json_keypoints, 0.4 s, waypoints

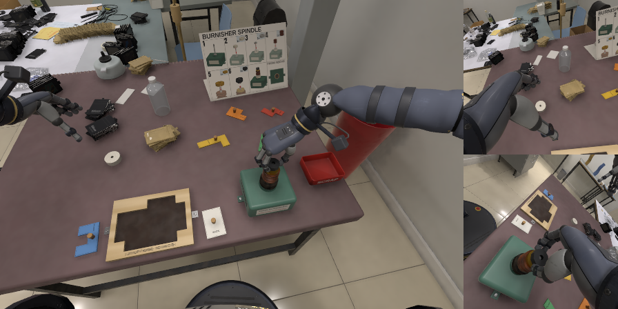R 473 -110 200, 0 -1 -100, -27 96 -1, 28, tips 15 26 124, 24 68 125, 7 70 125, -10 43 56, -22 42 51. L 519 420 309, 18 -38 -91, -90 -43 0, 96, tips 15 12 123, 21 -106 124, 4 -106 125, -13 -107 122, -28 -104 102. Base. Head 2 53. Camera 123 1 713, 60 2 -80, 3 -100 0
{"right": {"points": [472.9, -109.4, 319.9, 479.8, -133.7, 200.2, 466.8, -87.2, 199.7], "thumb": [14.6, 26.0, 124.0], "index": [24.3, 68.1, 125.0], "middle": [6.6, 70.5, 125.4], "ring": [-10.0, 43.1, 55.6], "little": [-22.1, 42.2, 50.7]}, "left": {"points": [497.5, 465.7, 417.6, 466.9, 394.6, 309.0, 571.5, 444.7, 308.8], "thumb": [15.1, 12.0, 123.1], "index": [21.1, -105.7, 124.2], "middle": [4.0, -106.2, 125.3], "ring": [-12.5, -106.9, 121.5], "little": [-28.1, -104.4, 102.2]}, "base": [0.0, 0.0, 0.000], "head": [0.027, 0.931]}

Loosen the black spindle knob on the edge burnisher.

{"right": {"points": [475.3, -108.5, 320.7, 490.7, -115.3, 200.7, 460.0, -102.0, 200.7], "thumb": [11.9, 41.6, 119.4], "index": [23.4, 62.4, 123.7], "middle": [5.9, 62.9, 122.6], "ring": [-10.2, 42.9, 55.6], "little": [-21.6, 41.7, 50.7]}, "left": {"points": [498.4, 466.5, 416.9, 467.8, 395.4, 308.4, 572.4, 445.4, 308.1]}, "base": [-0.1, 0.0, 0.000], "head": [0.026, 0.929]}
